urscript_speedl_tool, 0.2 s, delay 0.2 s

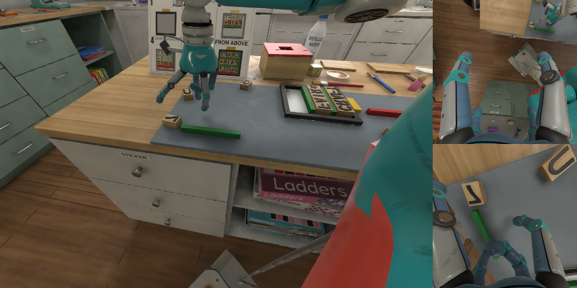R -39 207 365, -2 100 -2, 95 3 31, 68, tips 0 -98 105, 27 0 125, 0 -17 79, -29 0 124. L -322 -266 182, 0 100 0, 74 0 67, 126, tips 0 73 123, 73 0 123, 0 -73 123, -73 0 123. Base. Head -42 45. Camera 274, 0 71 71, 100 0 0

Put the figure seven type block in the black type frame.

speedl(in_tool([0.064, -0.131, 0.003, -0.05, -0.02, -1.64]), a=5) # right
rq_move(118) # right
set_thumb([0.000, 0.000, 0.000]) # right
set_index([0.000, 0.000, 0.000]) # right
set_middle([0.000, 0.000, 0.000]) # right
set_ring([0.000, 0.000, 0.000]) # right
speedl(in_tool([0.002, 0.000, 0.001, 0.00, 0.00, 0.00]), a=5) # left
rq_move(0) # left
set_thumb([0.000, 0.000, 0.000]) # left
set_index([0.000, 0.000, 0.000]) # left
set_middle([0.000, 0.000, 0.000]) # left
set_ring([0.000, 0.000, 0.000]) # left
set_base([0.000, 0.000, 0.00])
set_head([0.00, 0.00])
